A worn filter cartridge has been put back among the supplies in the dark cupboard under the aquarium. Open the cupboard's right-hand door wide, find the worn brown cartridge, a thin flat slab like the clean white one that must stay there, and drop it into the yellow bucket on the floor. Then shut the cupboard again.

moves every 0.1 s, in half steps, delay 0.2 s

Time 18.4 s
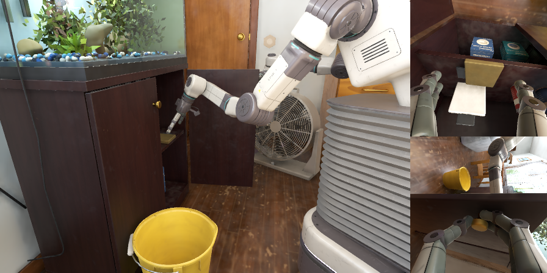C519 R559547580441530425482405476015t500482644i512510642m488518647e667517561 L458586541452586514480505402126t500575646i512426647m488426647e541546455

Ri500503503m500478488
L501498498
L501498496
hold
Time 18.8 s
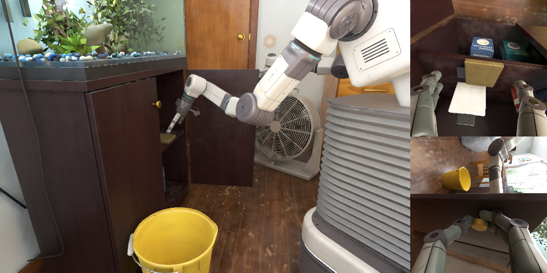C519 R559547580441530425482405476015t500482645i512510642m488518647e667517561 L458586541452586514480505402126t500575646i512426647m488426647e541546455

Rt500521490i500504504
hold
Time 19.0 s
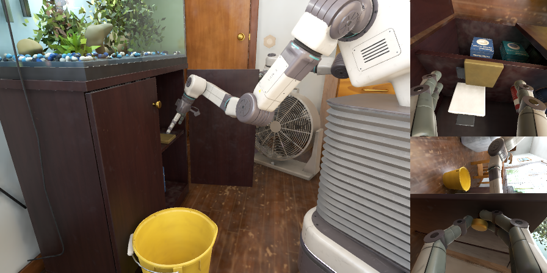C519 R559547580441530425482405476015t500482645i512510642m488518647e667517561 L458586541452586514480505402126t500575646i512426647m488426647e541546454

hold
Ri500505505m500477487 L495510497500498500500t500495500i500505500m500505500
L488524495
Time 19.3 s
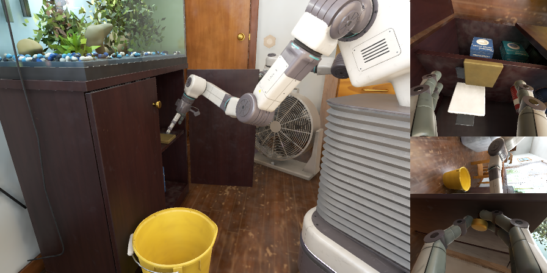C519 R559547580441530425482405476015t500482645i512510642m488518647e667517561 L458586541452586514480505402126t500575646i512426647m488426647e541546454

L481540493500498500500i500504500m500505500
L479548491500498500500i500499500m500499500
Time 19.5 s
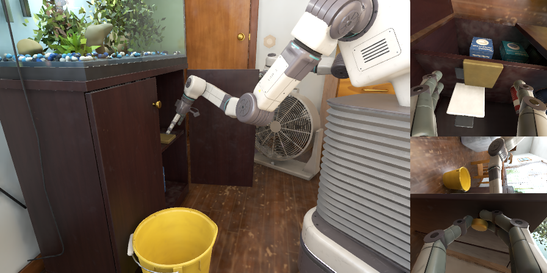C519 R559547580441530425482405476015t500482645i512510642m488518647e667517561 L457588541452587514481505402126t500572646i512429647m488429647e541546454

L478546494t500494501i500505501m500505501
L481532499t500500499i500502500m500502500
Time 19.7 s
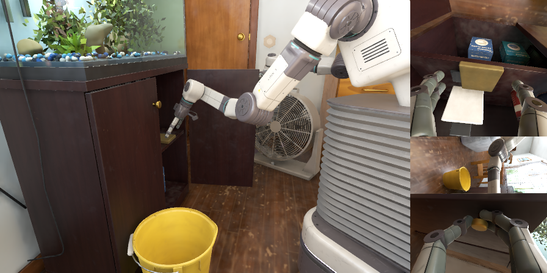C519 R559547580441530425482405476015t500482645i512510642m488518647e667517561 L455593540452587513482505402121t500570646i512431647m488432647e540545455

Ri500506505m500476486 L488520501t500497499i500504499m500504499
L494514500t500498499i500503499m500503499
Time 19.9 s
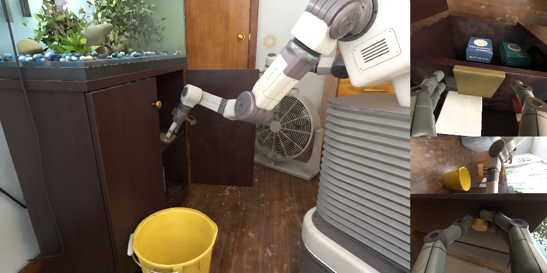C519 R559547580441530425482405476015t500482645i512510642m488518647e667517561 L452598540452587513482505402116t500567646i512433647m488434647e539544456

L496504501t500497500i500504500m500504500
Lt500497500i500505500m500505500
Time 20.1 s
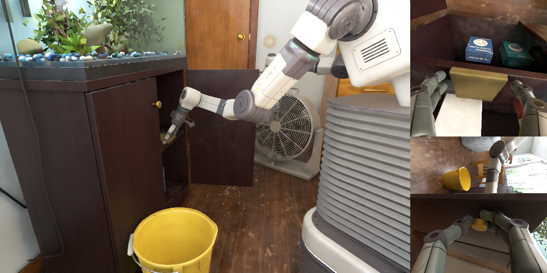C519 R559547580441530425482405476015t500482645i512510642m488518647e667517561 L452600540452587513482504402115t500567645i512434647m488435647e539544457

Lt500496500i500505500m500505500
Li500505500m500505500
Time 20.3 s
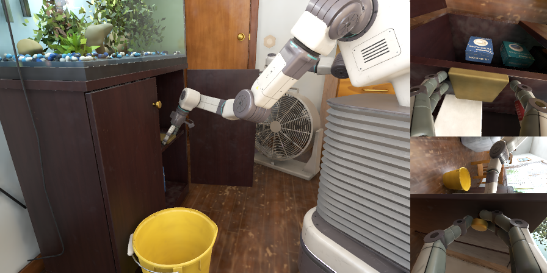C519 R559547580441530425482405476015t500482645i512510642m488518647e667517561 L451601540452587513482505402111t500565645i512437647m488437647e539543457

Lt500496500i500505500m500505500
Lt500497500i500505500m500505500
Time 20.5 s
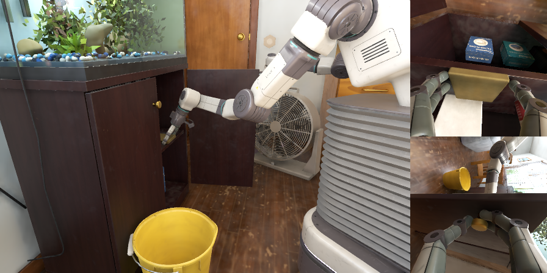C519 R559547580441530425482405476015t500482645i512510642m488518647e667517561 L451601540452587513482505402105t500563645i512441647m488441647e539543457

Lt500497500i500505500m500505500
L503496497t500496500i500505500m500505500
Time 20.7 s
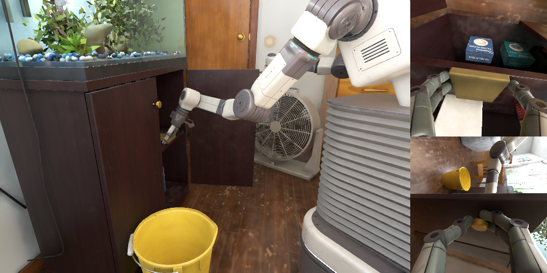C519 R559547580441530425482405476015t500482645i512510642m488518647e667517561 L451601540452587513482505402100t500561645i512443646m488444647e539543457

L507488496t500499500i500506500m500501500
L513478494t500501500i500506500
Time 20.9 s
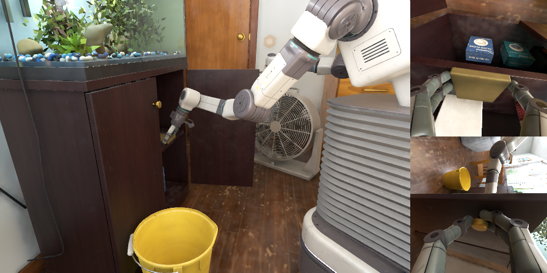C519 R559547580441530425482405476015t500482645i512510642m488518647e667517561 L451601540452587513482505402097t500560645i512445646m488445646e539543457

L515470496t500491501i500507501m500507501
L515472496t500479501i500513501m500515501
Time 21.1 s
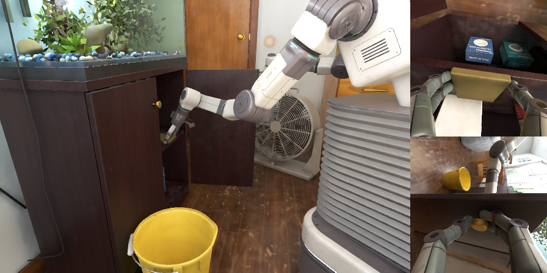C519 R559547580441530425482405476015t500482645i512510642m488518647e667517561 L452600540452587513482505402097t500560645i512446646m488446646e539544457

L509482495t500470500i500519501m500521500
L503490497t500474500i500522500
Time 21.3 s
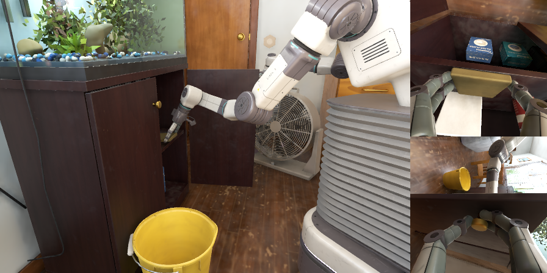C519 R559547580441530425482405476015t500482645i512510642m488518647e667517561 L454597539452587513482505402094t500559645i512446646m488449647e540545455

Lt500473498i500525499m500519498
hold
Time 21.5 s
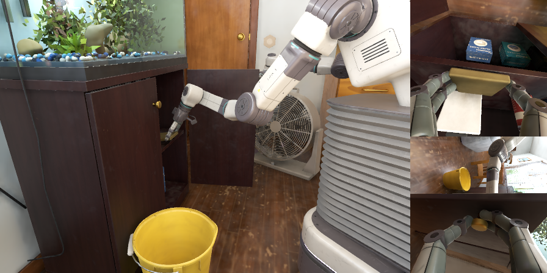C519 R559547580441530425482405476015t500482645i512510642m488518647e667517561 L454596539452587513482505402091t500556646i512445647m488451647e540545455

hold
Lt500474499
L502494499
L502494501
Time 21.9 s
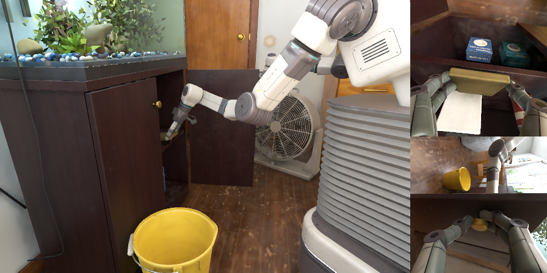C519 R559547580441530425482405476015t500482645i512510642m488518647e667517561 L454596539452587513482505402090t500556645i512446646m488451647e540545455

hold
hold
hold
